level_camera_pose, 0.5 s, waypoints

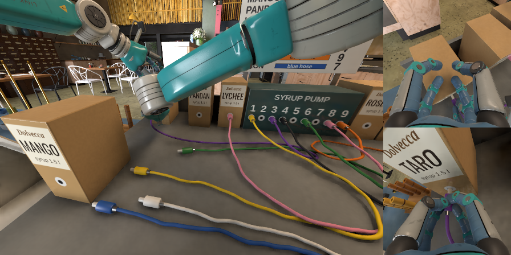R -129 182 469, -23 50 84, 29 85 -43, 5, tips 0 0 119, 7 0 121, 0 19 122, -14 0 121. L -124 54 526, 53 57 63, 80 -58 -15, 25, tips 0 20 123, 20 0 123, 0 -18 122, -19 0 123. Base. Head -9 28. Camera 246, 0 46 89, 100 0 0
R468546367477550584529585457005t500500500i500500500m500500500r500500500 L469514381553557563580442485025t500500500i500500500m500500500r500500500 B500500500 E500500

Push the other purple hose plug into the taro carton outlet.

R469546372477550583529585457000t500519483i468500470m503465473r531503475 L469515382553558562580442485030m500495502r496500501 E501500
